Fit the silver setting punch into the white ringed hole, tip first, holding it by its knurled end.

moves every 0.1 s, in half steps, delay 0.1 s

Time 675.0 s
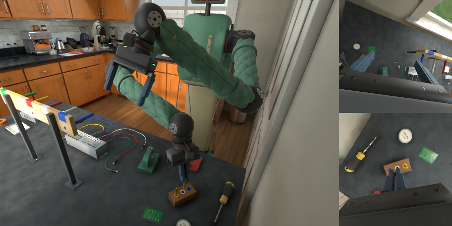C529 R514635363511597476409500458007e430561475 L463553364465588469413481545110e581572420

hold
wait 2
R497496503
hold
R497496503
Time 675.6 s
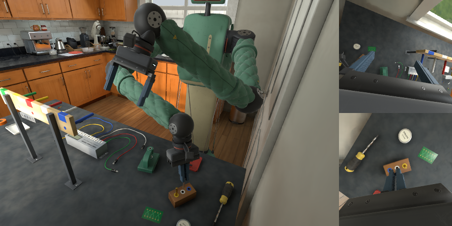C529 R514635363511597476409500458007e430561475 L463553364465588469413481545110e581572420

hold
hold
hold
R502506502
R502514502
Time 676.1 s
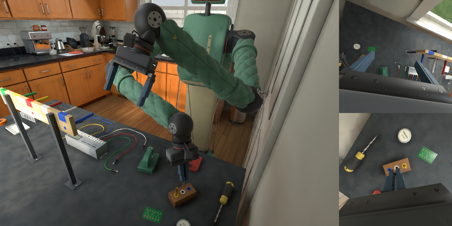C529 R513635363511597476409500458007e430561475 L463553364465588469413481545110e581572420

R502518502
R500516502
R500516502
R502516502
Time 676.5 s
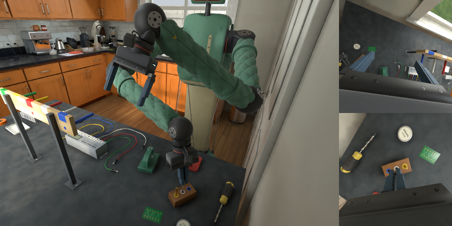C529 R513640363511597477409500458007e431563475 L463553364465588469413481545110e581572420

R502516502
R501516504
R501516504
R502512502
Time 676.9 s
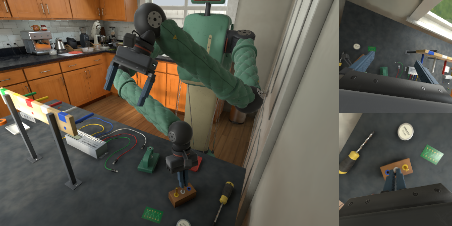C529 R513643363511597476409500458007e431565475 L463553364465588469413481545110e581572420

R500506502
hold
hold
R502500502500500500512
hold
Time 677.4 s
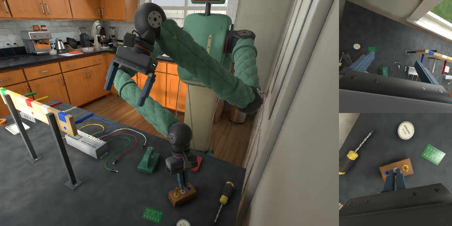C529 R513645363511597476409500458007e432566475 L463553364465588469413481545110e581572420

hold
hold
R500494502
hold
